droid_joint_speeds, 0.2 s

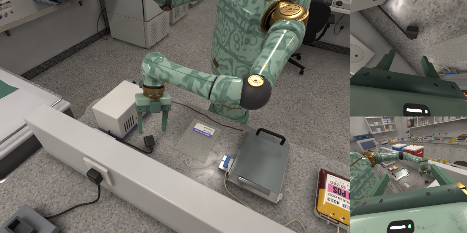R joints 62 32 -22 105 -84 87 -62, 424 -78 456, -11 99 -11, 99 12 9, 110. L joints 77 46 -79 93 -163 120 94, 527 331 119, 16 34 -93, -99 3 -16, 70. Torso joints 407. Camera 592 809 685, -20 -66 -73, -96 27 2

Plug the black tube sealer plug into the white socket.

[-0.01, 0.00, 0.00, 0.00, 0.00, 0.00, -0.01, 0.00, 0.18, -0.41, -0.45, -0.58, 0.18, 0.09, 0.46, 0.36, 0.004]
